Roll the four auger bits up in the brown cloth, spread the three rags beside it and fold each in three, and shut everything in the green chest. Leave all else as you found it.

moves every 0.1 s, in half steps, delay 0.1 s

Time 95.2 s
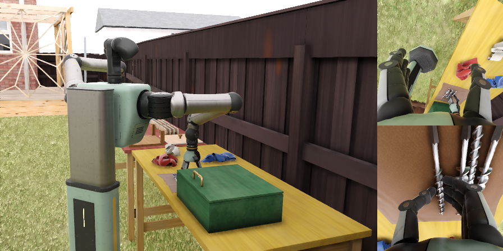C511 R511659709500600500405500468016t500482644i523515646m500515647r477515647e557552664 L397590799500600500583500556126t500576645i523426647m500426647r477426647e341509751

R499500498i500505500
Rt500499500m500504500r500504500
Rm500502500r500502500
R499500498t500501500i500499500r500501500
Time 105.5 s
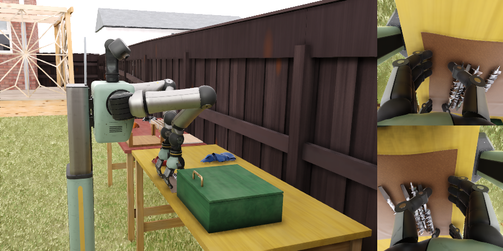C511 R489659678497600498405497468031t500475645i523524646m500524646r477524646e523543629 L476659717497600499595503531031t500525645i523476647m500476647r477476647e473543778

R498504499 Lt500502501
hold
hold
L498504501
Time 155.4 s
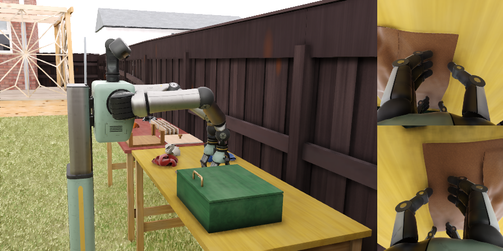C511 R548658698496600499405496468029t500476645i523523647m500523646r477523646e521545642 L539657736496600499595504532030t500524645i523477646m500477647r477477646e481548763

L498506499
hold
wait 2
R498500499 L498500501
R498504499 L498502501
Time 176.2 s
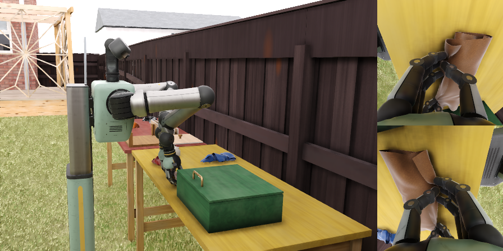C511 R490657679520598506407521469000t500490645i523497645m500507648r477497645e522543637 L482657716520598506593479532000t500510645i523503645m500493649r477502645e476546772

R488506495499500502500 L491504496501500502500
R491504496499500502500e498500507 L491504496499500502500
L493502498e500500500
L496500499e501498498
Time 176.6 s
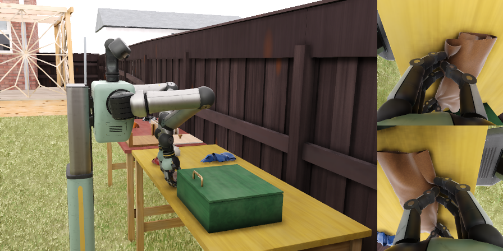C511 R489658679518598506407519469000t500490645i523497645m500507648r477497645e522544637 L481658716518598506593481532000t500510645i523503645m500493649r477502645e476547772

Le500500500
R498500499
hold
hold
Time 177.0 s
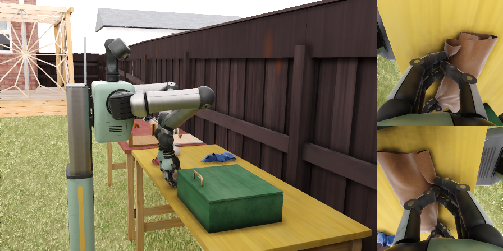C511 R489659679518598506407519469000t500490645i523497645m500507648r477497645e522544637 L480658716518598506593481532000t500510645i523503645m500493649r477502645e476547772

R496498499t500506497i500502500m500494498r500502501 Lt500494497i500498500m500508496r500498500
R496496499t500498499i500511502m500502499r500511502 L498496499t500502498i500489501m500499497r500489501
R496494499t500489500i500517501m500511499r500521502 Lt500511500i500483501m500488498r500480502
Rt500486500i500521501m500514499r500518501 L496494499t500514500i500479501m500488498r500483501
R496496499i500517500m500513499r500515500 Lt500513501i500484501m500486500r500484501
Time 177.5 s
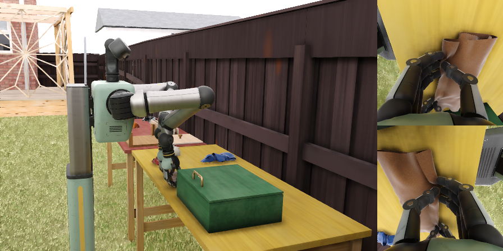C511 R488658678518598506407519469008t500486645i523508646m500512647r477509646e522543638 L480658716518598506593481532009t500514644i523492646m500488647r477490646e476546772

R496494499m500507500r500510500 L498496499t500507500i500489501m500492500r500491500
R498494499 L498496499t500503500m500496500
R499494498 L498494499
R500492500 L498492499
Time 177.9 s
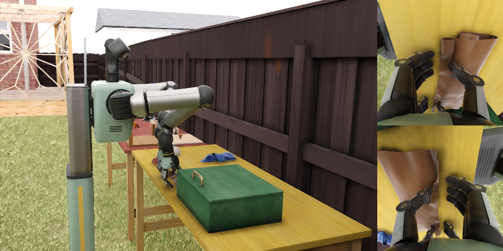C511 R488657678518598506407519469027t500477645i523521646m500521647r477521646e522543637 L480657716518598506593481532028t500523645i523479647m500478647r477479647e476546772

R500488500 L500492500
R502486501 L500490500
R502486501 L502488499
R504488501 L504488501
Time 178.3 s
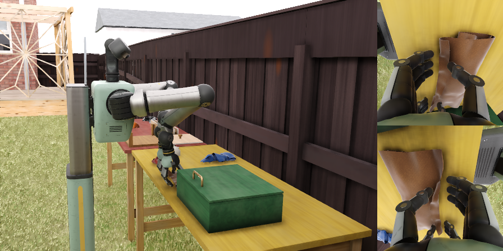C511 R489655679518598506407519469027t500476645i523521646m500521647r477522646e522540637 L480655716518598506593481532028t500523645i523479647m500478647r477478647e476544772

R504488501 L504488501
R507488502499500498500 L504488501502500499500
R507488502 L505486503
R509488502 L507486504
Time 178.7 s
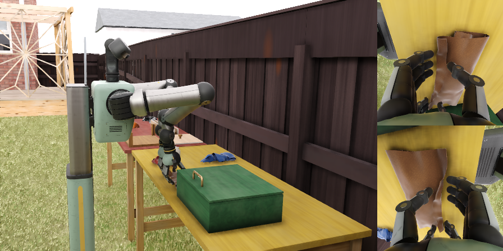C511 R490652679518598506407519469027t500476645i523522646m500521647r477522646e522538636 L482653716518598506593481532028t500523645i523479647m500478647r477478647e476542773

R509488504 L509488504
R509488504501500498500 L509488504499500498500
R509488504 L510486506
R509488504 L510486506501500498500
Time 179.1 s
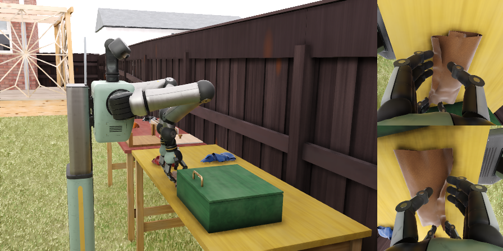C511 R493650680519598506407520469027t500476645i523521646m500521647r477522646e522536634 L484650717519598506593480532028t500523645i523479647m500478647r477478647e474540775

R509490504 L509488504
R506494500 L506492500
hold
R498498501
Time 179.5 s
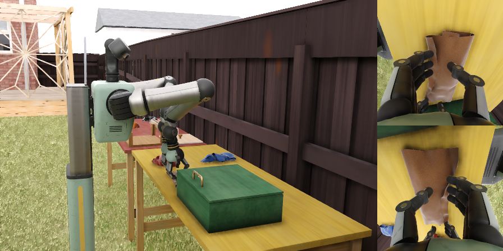C511 R495649680519598506407520469027t500476645i523521646m500521647r477522646e522535633 L486648718520598507593479531028t500524645i523479647m500478647r477478647e474539775

R498498501 L498498501
hold
hold
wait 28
R502498501t500498500i500502500m500502500r500502500 L504498499t500502500i500498500m500498500r500498500
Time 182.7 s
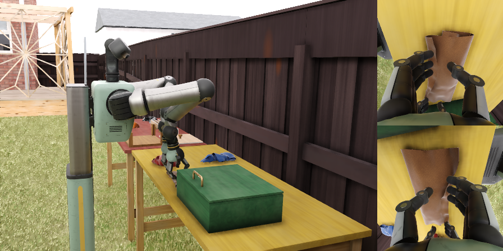C511 R495649680519598506407520469027t500476645i523521646m500521647r477522646e522535633 L486648718520598507593479531028t500524645i523479647m500478647r477478647e474539775

R509498504499500502500t500495500i500506500m500506500r500505500 L509498502499500502500t500505500i500494500m500495500r500495500
R511498503t500492500i500509500m500509500r500508500 L511498501499500504500t500509500i500491500m500492500r500491500
R511498503499500504500t500489500i500511500m500511500r500510500 L511498501499500504500t500511500i500489500m500489500r500489500
R511498503t500488500i500512500m500512500r500512500 L511498501499500502500t500512500i500489500m500488500r500488500
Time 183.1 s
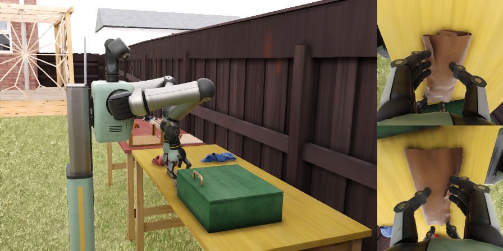C511 R497648681517598505407518469042t500470645i523529646m500529647r477529647e522535631 L489648718517598506593482532042t500530645i523471647m500471647r477471647e473539776

R511498503499500502500t500487500i500512500m500512500r500512500 L511498503499500502500t500512500i500488500m500488500r500488500
R509498504499500504500t500487500i500512500m500512500r500512500 L511498503499500504500t500513500i500488500m500488500r500488500
R510498506t500487500i500512500m500512500r500512500 L511498501499500504500t500513500i500488500m500488500r500488500
R512498505499500502500t500487500i500512500m500512500r500512500 L513498501499500502500t500513500i500488500m500488500r500488500e497494505
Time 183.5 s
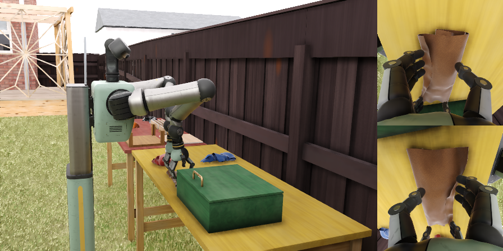C511 R500648682515599505406516469070t500456645i523543647m500543647r477543647e522535628 L491648719514599506594485532070t500544645i523457647m500457647r477457647e472539777

R511498503499500502500t500487500i500512500m500512500r500512500 L513498501499500502500t500513500i500488500m500488500r500488500
R511496503499500504500t500487500i500512500m500512500r500512500 L511498501499500502500t500513500i500488500m500488500r500488500
R511498503t500487500i500512500m500512500r500512500 L511498501499500504500t500513500i500488500m500488500r500489500
R511498503499500502500t500488500i500511500m500511500r500512500 L511498501499500504500t500512500i500488500m500488500r500489500
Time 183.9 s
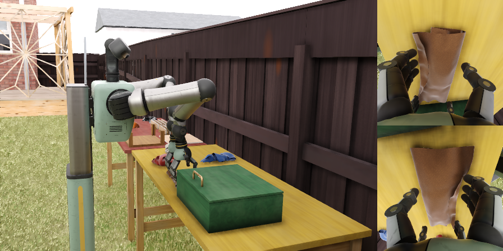C511 R503648683512599504406513468099t500441646i523558647m500558647r477558647e522535627 L494648720512599504594487532099t500558645i523442647m500442647r477442647e472538778

R511498503499500504500t500489500i500511500m500511500r500511500 L511498501499500502500t500513499i500489499m500489499r500489499
R512498505t500490500i500508500m500511499r500509500 L511498503499500502500t500510500i500491500m500491500r500491500
R509498504499500502500t500491500i500509500m500509500r500507500 L511498503499500502500t500509500i500492500m500493500r500493500
R509498504499500502500t500495500m500505500r500506500 L511498501499500502500t500505501i500494500m500494500r500494500
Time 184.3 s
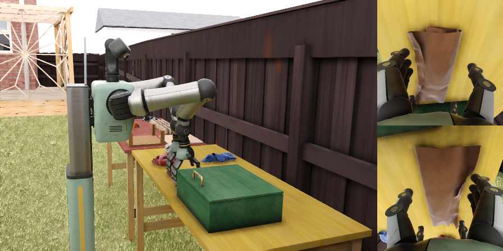C511 R505648684510599503406510468125t500429646i523571647m500572647r477571647e522535626 L497648720510599504594490532124t500571645i523429647m500429647r477430647e472538778

R512498505499500504500t500495499m500502500 L511498501499500504500t500505500
R511498503 L511496501499500504500r500498500
R511498503499500502500 L511496501499500502500
R511498503499500502500t500499500 L513498501499500502500
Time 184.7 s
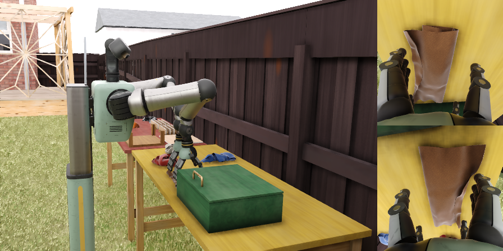C511 R508648685507600502406507468126t500424645i523574647m500574647r477575647e522535625 L500647721507600503595493532126t500576645i523426647m500426647r477426647e472538778

R512496505499500504500e499496502 L513498503499500502500
R511498503 L511498503499500502500
R511498503499500502500 L511498503499500504500
R509498504499500502500 L511498501499500504500
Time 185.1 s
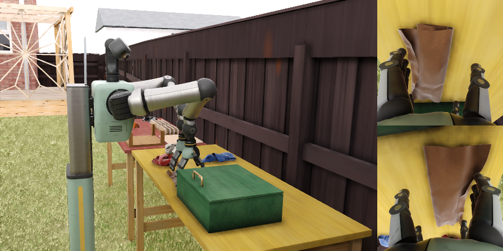C511 R511648686504600501405505468126t500424645i523574647m500574647r477574647e522535626 L503647721504600502595496532126t500576645i523426647m500426647r477426647e472538778

R512496505499500504500 L511498501499500502500
R512498505 L511498501499500502500
R511498503499500502500 L511498501499500502500
R509498504499500502500 L511498501499500504500
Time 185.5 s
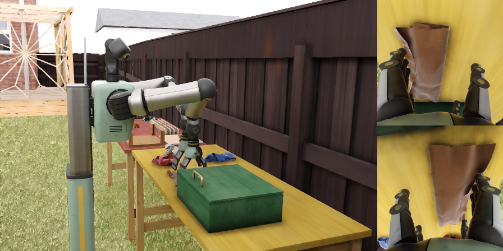C511 R514648687502600500405502468126t500424645i523574647m500574647r477574647e522535626 L505647722502600501595498532126t500576645i523426647m500426647r477426647e472539777

R509498504499500502500 L511498501499500504500
R511498503499500504500 L511498501499500502500
R511498503 L509498502499500502500
L504498501
